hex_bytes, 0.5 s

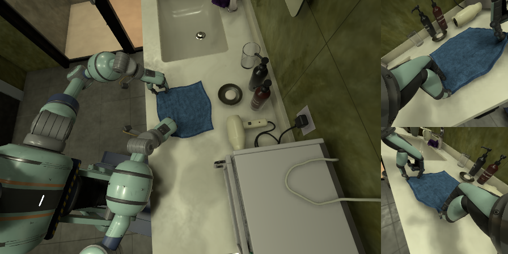R -182 732 246, -17 97 18, 72 0 69, 0, tips 17 39 123, 17 56 124, 6 45 63, -10 43 55. L -222 758 435, 1 100 -10, -100 0 -10, 16, tips 15 -25 124, 15 -68 125, 6 -44 74, -10 -40 66. Camera 774, -10 94 32, 99 11 0

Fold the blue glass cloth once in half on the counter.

800800800800800800FFF8008008008008008008008008008008008007FD7AD7FF800800800EF18037C480280184A7FF800800800800800800
